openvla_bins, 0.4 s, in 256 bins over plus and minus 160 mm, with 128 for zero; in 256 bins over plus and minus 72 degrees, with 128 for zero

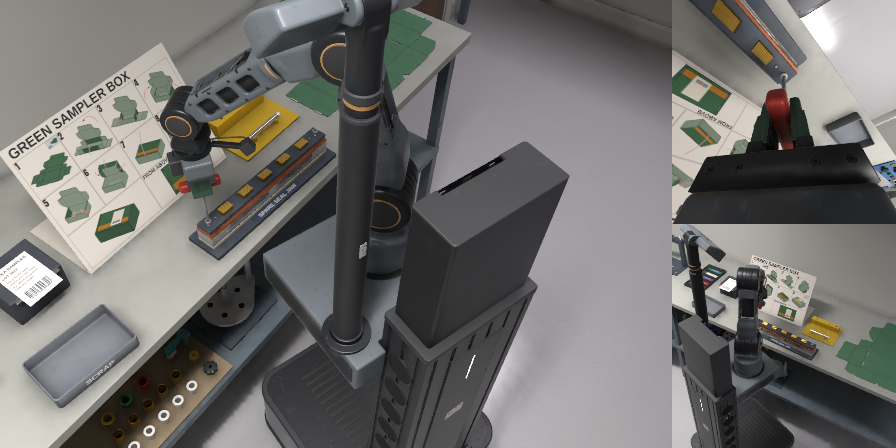R -263 -73 1326, -1 63 78, 33 73 -59, 17. Base. Camera 1168, 2 -63 -77

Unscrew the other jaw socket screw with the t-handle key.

128 127 129 126 183 195 2 128 128 128
